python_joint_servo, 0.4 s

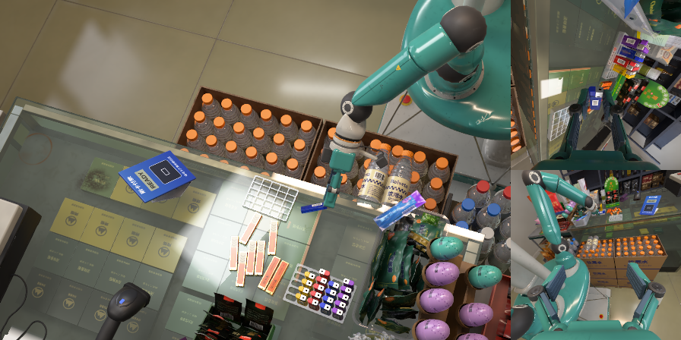R joints 0 13 88 47 97 89, 401 -93 304, -24 90 -36, 96 17 -21, 96. L joints 48 -6 126 -97 37 40, 249 635 95, 4 76 -65, -24 64 73, 23. Torso joints 507. Camera 42 1155 1681, 23 -31 -92, -93 -34 -12
right.servo_j([0.006, 0.226, 1.529, 0.819, 1.692, 1.559])
right.gripper.move(0.096)
left.servo_j([0.833, -0.096, 2.206, -1.688, 0.649, 0.691])
left.gripper.move(0.023)
torso.move(0.507)

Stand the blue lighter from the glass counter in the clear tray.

left.servo_j([0.962, -0.081, 2.213, -2.032, 0.632, 0.238])
left.gripper.move(0.012)
